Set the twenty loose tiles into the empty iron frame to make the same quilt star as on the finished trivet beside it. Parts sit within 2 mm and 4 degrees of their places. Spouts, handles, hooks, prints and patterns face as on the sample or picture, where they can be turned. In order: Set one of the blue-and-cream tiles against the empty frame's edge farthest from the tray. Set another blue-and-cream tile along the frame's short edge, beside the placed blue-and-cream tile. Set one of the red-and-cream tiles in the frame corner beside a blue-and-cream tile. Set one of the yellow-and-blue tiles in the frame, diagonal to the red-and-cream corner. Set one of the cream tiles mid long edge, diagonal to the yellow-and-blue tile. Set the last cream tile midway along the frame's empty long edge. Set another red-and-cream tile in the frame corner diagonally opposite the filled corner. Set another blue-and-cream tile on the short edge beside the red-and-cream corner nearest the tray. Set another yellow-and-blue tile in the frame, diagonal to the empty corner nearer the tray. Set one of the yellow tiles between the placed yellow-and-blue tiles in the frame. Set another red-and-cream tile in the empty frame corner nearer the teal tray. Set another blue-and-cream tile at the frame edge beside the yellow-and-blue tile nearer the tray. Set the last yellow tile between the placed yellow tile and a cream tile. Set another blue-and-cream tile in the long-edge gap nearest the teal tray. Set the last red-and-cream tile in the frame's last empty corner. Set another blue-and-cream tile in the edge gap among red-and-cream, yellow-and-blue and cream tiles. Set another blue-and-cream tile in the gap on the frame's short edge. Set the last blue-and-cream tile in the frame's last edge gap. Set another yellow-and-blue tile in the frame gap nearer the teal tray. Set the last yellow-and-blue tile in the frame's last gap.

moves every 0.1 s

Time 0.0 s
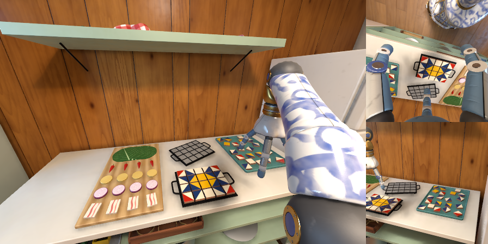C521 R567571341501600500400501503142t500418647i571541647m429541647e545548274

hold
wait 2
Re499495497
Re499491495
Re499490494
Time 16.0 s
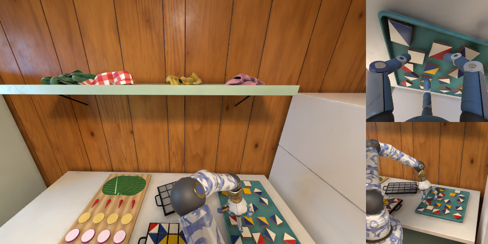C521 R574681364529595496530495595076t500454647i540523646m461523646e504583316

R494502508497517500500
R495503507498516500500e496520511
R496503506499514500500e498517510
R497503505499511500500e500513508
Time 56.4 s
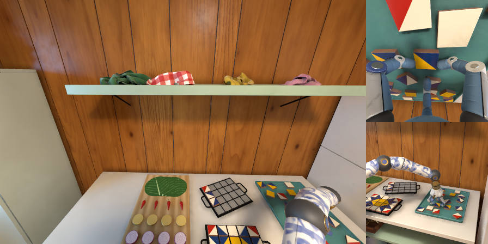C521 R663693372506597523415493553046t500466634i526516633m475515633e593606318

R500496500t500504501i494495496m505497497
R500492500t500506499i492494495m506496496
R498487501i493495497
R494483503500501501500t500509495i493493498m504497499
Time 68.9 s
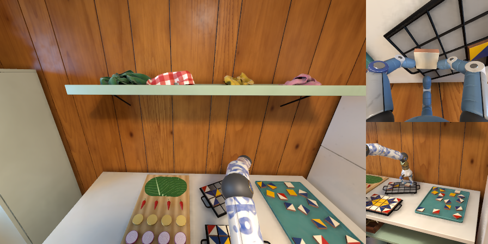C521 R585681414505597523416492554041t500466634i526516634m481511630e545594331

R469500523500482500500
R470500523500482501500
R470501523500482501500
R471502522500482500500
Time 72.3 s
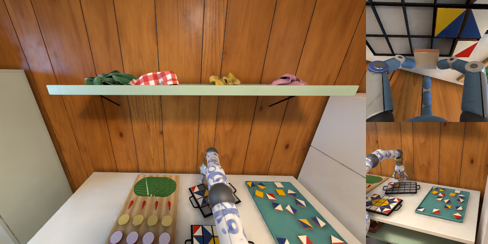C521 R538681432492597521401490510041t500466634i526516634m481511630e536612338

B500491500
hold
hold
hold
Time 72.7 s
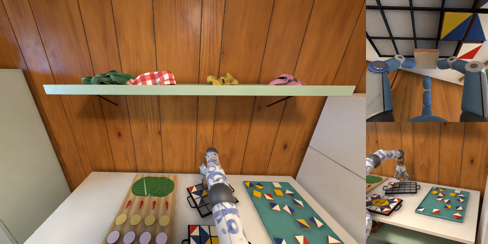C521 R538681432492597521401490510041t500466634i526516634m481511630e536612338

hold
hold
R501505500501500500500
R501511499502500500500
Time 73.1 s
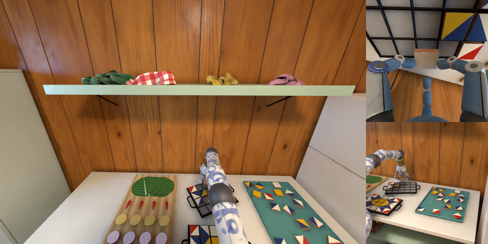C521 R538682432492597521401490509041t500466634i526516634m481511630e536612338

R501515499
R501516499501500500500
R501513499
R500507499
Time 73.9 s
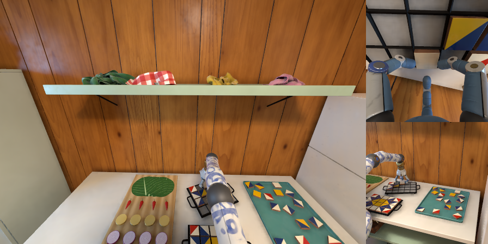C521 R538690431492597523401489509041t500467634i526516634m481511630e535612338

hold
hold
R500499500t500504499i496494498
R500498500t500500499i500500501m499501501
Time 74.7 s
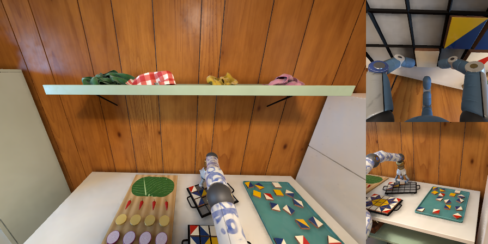C521 R538688432492597523401489509045t500465636i528517637m480511630e535611338

R503491500t500498503i505502504m488507509
R505489500501502500500t500498502i502500501
R513488501502504500500t500500499m496503502
R521488502503507501500t500499500i501500499
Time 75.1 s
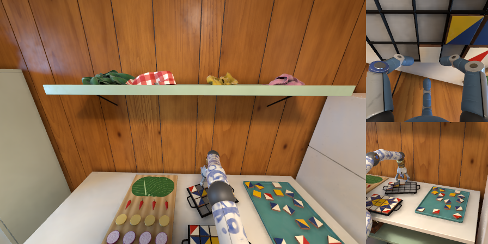C521 R541684432492597525401489512059t500462640i532519640m468518639e536608337

R532491504504510501500t500501499m499501501
R539493505505512501500
R544496505506513501500t500500501
R546498505507514500500t500499501
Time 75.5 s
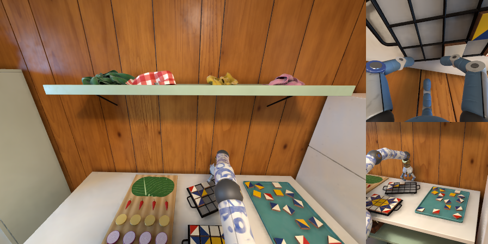C521 R558681434496594533405486528060t500463639i533519640m467519640e542605336

R545499505506514500500
R541499504506513500500
R535500503505511499500
R528499503504509499500e505504501
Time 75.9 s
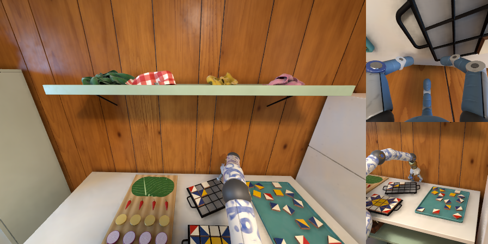C521 R576680436503591541412483544060t500462640i533519640m467519640e548605336

R519499503503506499500
R511500501502504499500
R506500500
hold
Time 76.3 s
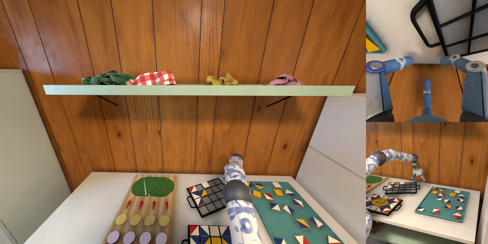C521 R582680437506590544415482550060t500462640i533519640m467519640e549606336

hold
hold
R500500500
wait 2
B500498500
B500492500
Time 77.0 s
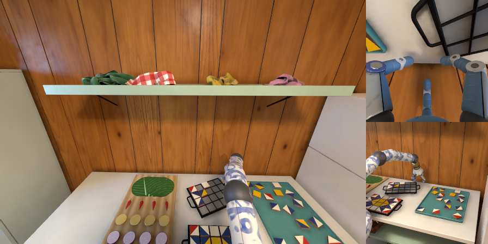C521 R582680437507590544415482549060t500462640i533519640m467519640e549606336

B500483500
B500473500
B500465500
B500458501
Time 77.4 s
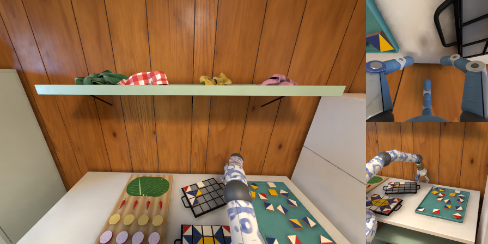C521 R582680437507590544415482549060t500462640i533519640m467519640e549606336

B501453501
B501448500
B500444500
B500441501
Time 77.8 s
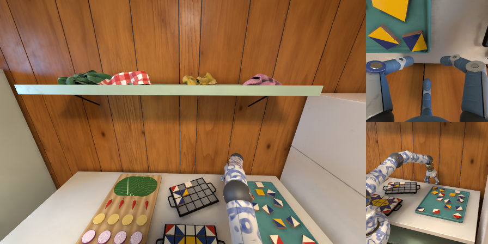C521 R582681437507590543415482549060t500462640i533519640m467519640e549606336

B500440501
B501441500
B501444500
B500447501
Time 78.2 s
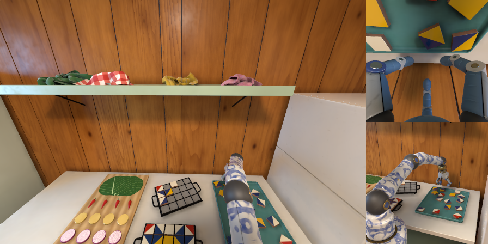C521 R582681437507590544415482549060t500462640i533519640m467519640e549606336

B500452501
B500458500
B500465500
B500473500
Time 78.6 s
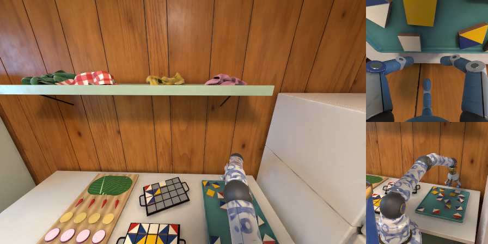C521 R582681437506590544415482549060t500462640i533519640m467519640e549606336

B500482500
B500491500
hold
hold
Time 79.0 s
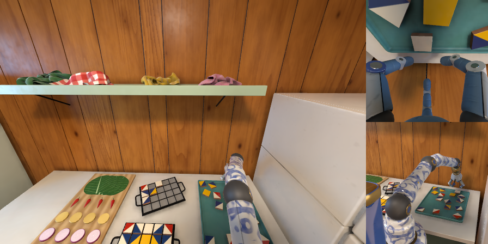C521 R582681437506590544415482549060t500462640i533519640m467519640e549606336

hold
hold
R501502500
R501504499
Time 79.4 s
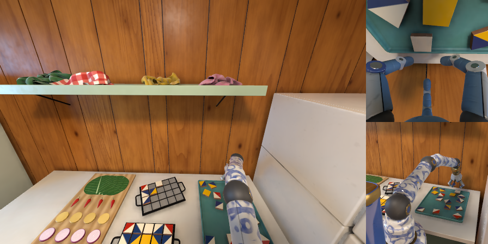C521 R582681437507590544415482549060t500462640i533519640m467519640e549606336

R503507498
R504508498
R504511498500500499500
R504512499
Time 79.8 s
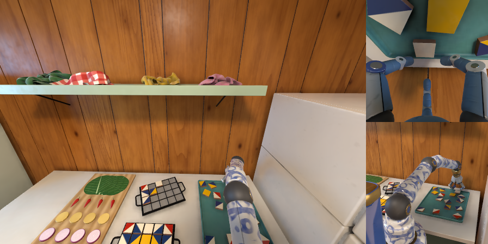C521 R584685437507590544415483549060t500462640i533519640m467519640e550607336

R503512499
R502511499
R501510499
R500507499
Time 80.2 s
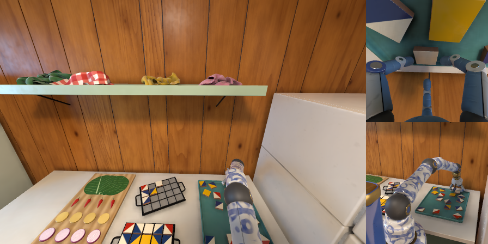C521 R585690436507590543415483549060t500462640i533519640m467519640e550610337

R500504500
hold
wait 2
R501500500t500504495i496497494m504497494
R501501500t500505493
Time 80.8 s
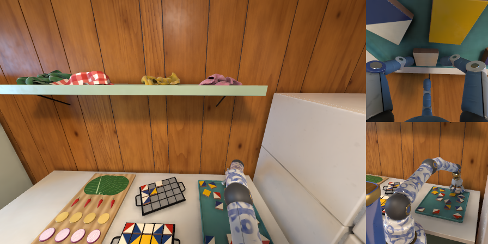C521 R585691436507590544415483549058t500463639i532518639m468518639e551610337

R501501500500500501500t500504495i496498494m504498494
R500501500i496498497m504498497
Ri496498499m504498499
Rt500501499
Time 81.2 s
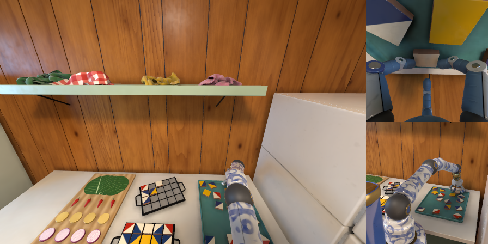C521 R585691436507590544415482549047t500467634i527515633m474515633e551611337

Rt500503499i498499500
Rt500501502i498498499m502499499
R500496500t500503501i495496497m504497498
R500493500t500506499i492494495m507496496
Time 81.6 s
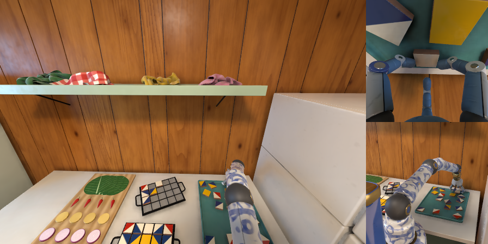C521 R585691436507590544415482549045t500466636i526515633m477514632e551610337

R498488499
R495484498500499500500t500508496i492493497m505497498
R486483495500498500500t500509494i494492497
R476484492500497500500
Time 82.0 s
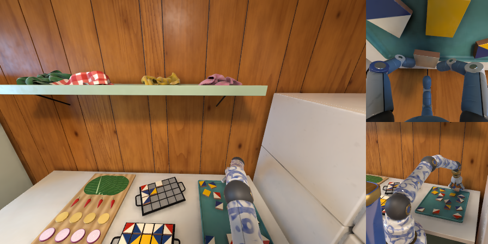C521 R582685435506590544414482548038t500466635i523517632m483510629e549605336

R465487489499496500500t500508496i496491497
R457491487499495500500t500507497m499501501
R452495485499494500500t500506497i497490497e471475489
R450498483499494500500i498491497m498501501e471478488
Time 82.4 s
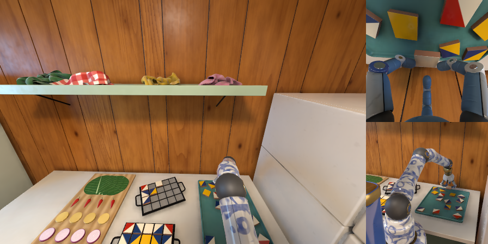C521 R564681430503590544411482542039t500466635i523517633m483510629e538593331

R449500483499494500500t500505497m498501501e474482488
R449500483498494501500e476485488
R449500484498493501500t500506497e476486487
R449500484499493500500i495492496m501500499
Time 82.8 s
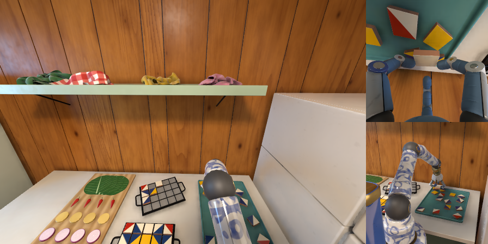C521 R541681422498590543407482533041t500466634i525516633m481511630e527585325

R450500484499494500500t500507497m501499499
R450500483498494500500i494491496
R449500483498494501500
R449500483499494501500
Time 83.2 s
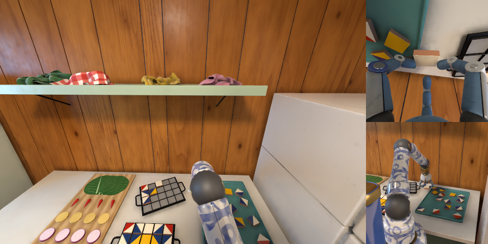C521 R519681414494591541405483525040t500466634i525516633m482510629e517581320

R449499484499493500500
R450500484499493500500e475499487
R450500484499494500500e475500487
R449500483499494500500e478500488
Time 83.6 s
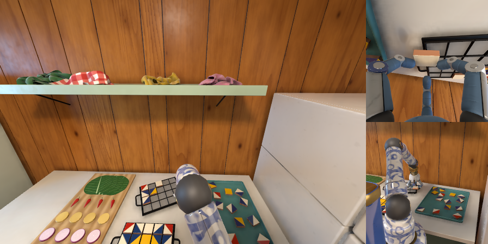C521 R497681407490591539403483515040t500466634i525516633m482510629e507580314

R451500484499494500500e479501489
R455502485499494501500e481504490
R462503487499495501500e484504492
R469502490499496500500e487504494
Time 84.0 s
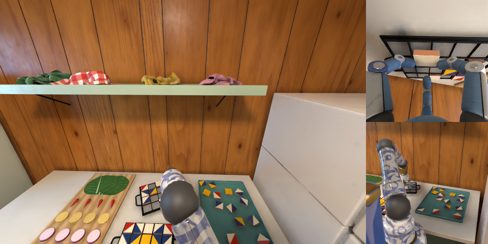C521 R477682400487592537402483507040t500466634i525516633m482510629e498581309

R478502493
R487502496500498500500
R494500498
R499500499
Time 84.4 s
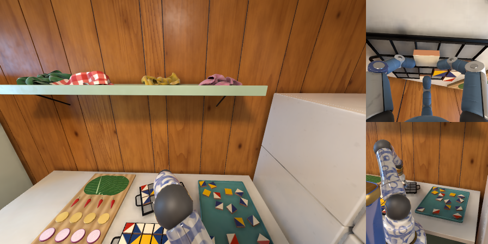C521 R470683398486592536401483504040t500466634i525516633m482510629e495582308

R500500500
hold
hold
R500504500503502500500
R500509501506504500500
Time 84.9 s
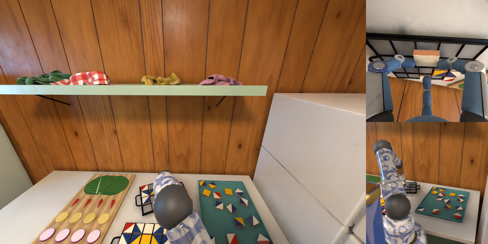C521 R470684398486591538402483505040t500466634i525516633m482510629e495582308

R500511500506504500500
R500511500504503500500
R500509500
R500506500
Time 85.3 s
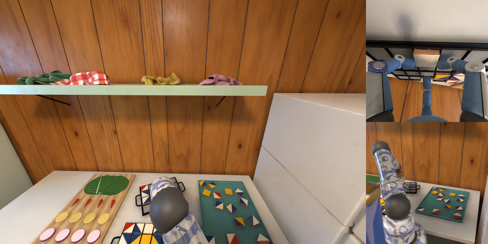C521 R470688399488589544402482508040t500466634i525516634m482510629e493584307

hold
hold
hold
R501501500499498502500
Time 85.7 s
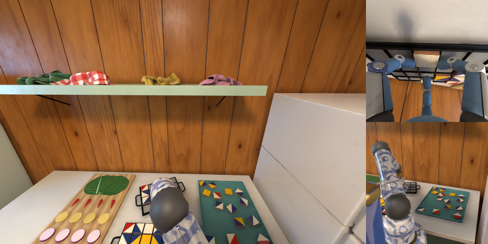C521 R470689398488589544402482508040t500466634i525516633m482510629e493584308

R501500499499496503500
R500499499499497502500
hold
hold
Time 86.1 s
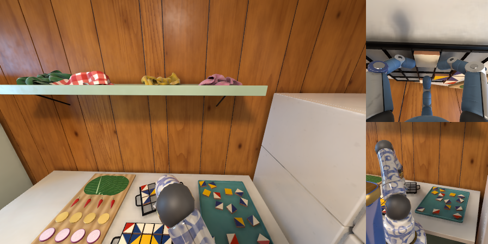C521 R470689398484589542402480505040t500466634i525516634m482510629e497583309

hold
Rt500506498i495491496
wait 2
R500499500t500503499i498495498
R501498500t500500499i499500500
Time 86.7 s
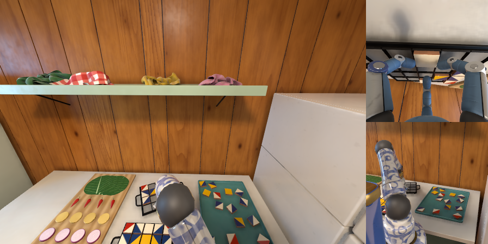C521 R470689398484589542402480505040t500466634i525516634m482510629e497583309

R501497500t500499500i501501500m499501500
R500497500t500498502i502501500m498501500
R500496500t500497504i504502502m495503501
R500495500t500494508i507503506m487507509
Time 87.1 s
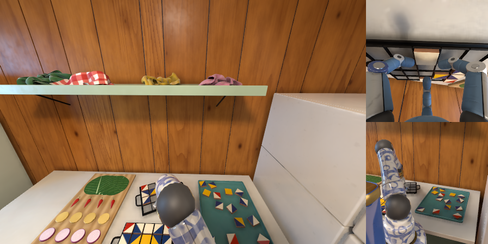C521 R470687398484589542402480505046t500463637i528518635m479512630e497582309

R502492499t500498505m488507510
R505489497t500498503i504501504
R512488493499501500500t500501499m496503502
R521489490498503500500m498502501
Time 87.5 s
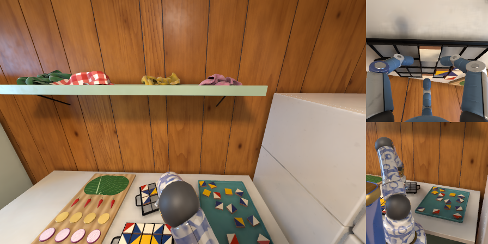C521 R474683396484589542402480506060t500461641i533520640m468518639e499578307

R530491485498504499500t500501498
R537494481498504498500t500502499
R541497479497504498500t500500499
R544500479496505499500t500499501e517484492
